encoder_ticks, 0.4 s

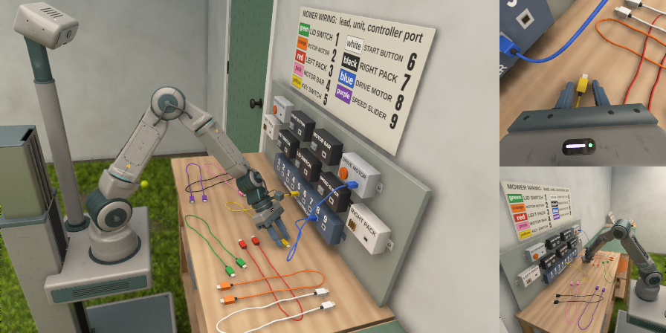R joints -23 29 -36 116 -54 15 95, 594 -164 839, 42 -52 -75, -77 -64 1, 36. Torso joints 375. Base. Camera 197 -908 1562, 29 83 -48, 95 -29 7
1790,2378,1642,3370,1433,2219,3131,36,375,0,0,2048

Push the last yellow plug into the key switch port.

1789,2378,1641,3371,1432,2219,3133,0,375,0,0,2048
